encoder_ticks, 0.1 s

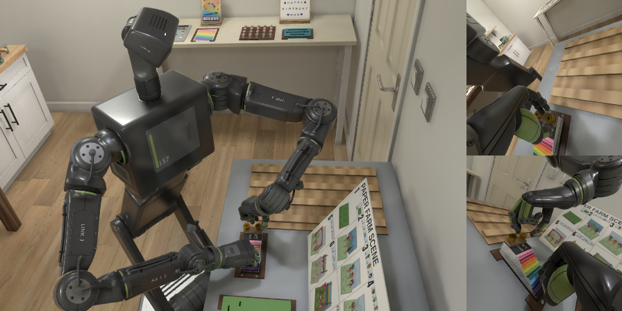R joints 50 41 -94 114 36 -18 27, 330 31 42, -2 40 -92, 41 84 36, 0, tips 21 44 80, 17 48 125, 6 44 74, -10 40 66, -22 38 60. L joints 79 32 -106 109 108 -86 -114, 282 130 82, 1 0 -100, 99 -14 1, 25, tips 15 -26 124, 23 -67 125, 6 -67 125, -10 -41 64, -22 -40 58. Torso joints 470. Base. Camera 914 -488 1069, -59 51 -63, 69 72 -7
2614,2516,983,3340,2461,1846,2351,0,21,44,80,17,48,125,6,44,74,-10,40,66,-22,38,60,2951,2413,842,3286,3278,1067,755,25,15,-26,124,23,-67,125,6,-67,125,-10,-41,64,-22,-40,58,470,0,0,2048

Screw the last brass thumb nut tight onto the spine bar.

2613,2515,982,3338,2460,1848,2351,0,21,44,80,17,48,125,6,44,74,-10,40,67,-22,38,60,2927,2515,868,3315,3301,1195,936,25,15,-26,124,23,-68,125,6,-67,125,-10,-41,66,-22,-40,59,471,0,0,2048
